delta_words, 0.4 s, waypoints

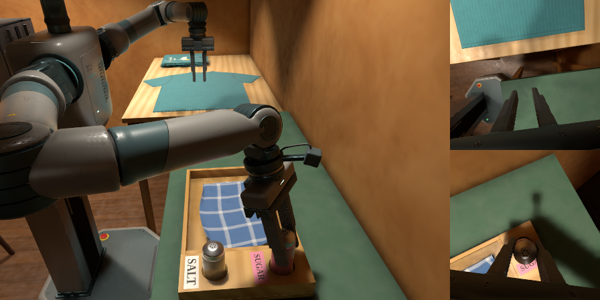R 109 467 429, 25 96 -15, -51 0 -86, 43. L -117 388 1302, -2 100 0, 100 2 7, 32. Base. Camera 556, -1 49 87, 100 2 0

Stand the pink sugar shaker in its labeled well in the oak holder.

R down 21 away 1 tipaway 0 close 10 L tipaway 0 B500500500
